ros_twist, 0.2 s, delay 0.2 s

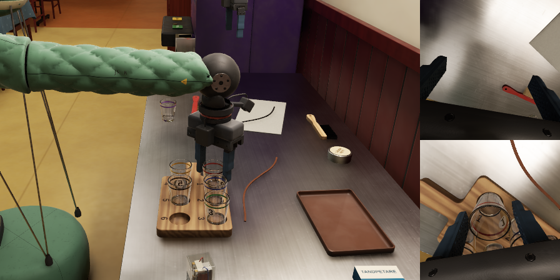R 572 -813 51, 0 0 -100, 61 -80 0, 58. L 816 -165 208, 0 0 -100, 0 -100 0, 110. Camera 337 -1609 516, 25 87 -43, 97 -26 3

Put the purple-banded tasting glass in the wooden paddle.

right_twist: {linear: {x: -0.003, y: 0.040, z: 0.138}, angular: {x: 0.00, y: 0.00, z: 0.00}}
right_gripper: {position: 0.058}
left_twist: {linear: {x: 0.000, y: 0.000, z: 0.000}, angular: {x: 0.00, y: 0.00, z: 0.00}}
left_gripper: {position: 0.110}
